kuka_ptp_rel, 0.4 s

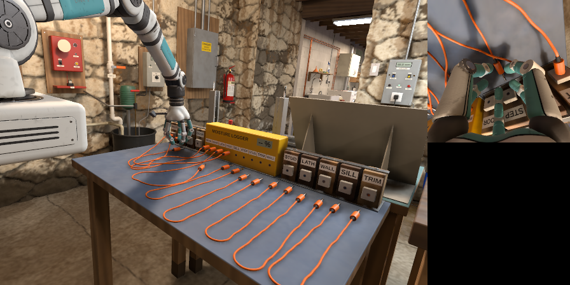R joints -26 61 64 -3 51 24, 693 301 810, 8 0 -100, 99 7 8, 44, tips 0 -30 147, 28 -9 146, 17 24 147, -18 24 147, -29 -10 147. Torso joints 664. Base. Camera 4 -519 1074, 72 65 -24, 68 -74 6

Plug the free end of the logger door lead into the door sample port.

PTP_REL {A1 -0.42, A2 1.68, A3 1.37, A4 -1.95, A5 -4.44, A6 1.90}
GRIP(44.5)
